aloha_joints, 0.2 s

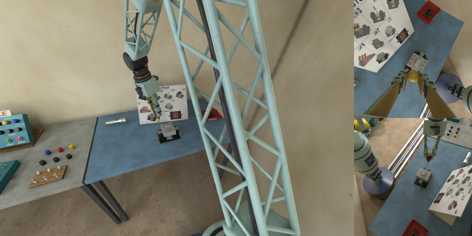R joints -11 28 106 -17 47 92, 748 66 240, 5 -21 -98, -93 -36 3, 31. Torso joints 143. Base. Head -20 38. Camera 61 180 725, 74 -27 -61, -34 -94 0
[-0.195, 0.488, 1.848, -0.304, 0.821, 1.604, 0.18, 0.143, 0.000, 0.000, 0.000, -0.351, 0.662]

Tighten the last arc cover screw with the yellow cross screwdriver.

[-0.189, 0.518, 1.796, -0.274, 0.901, 1.945, 0.00, 0.143, 0.000, 0.000, 0.000, -0.352, 0.662]
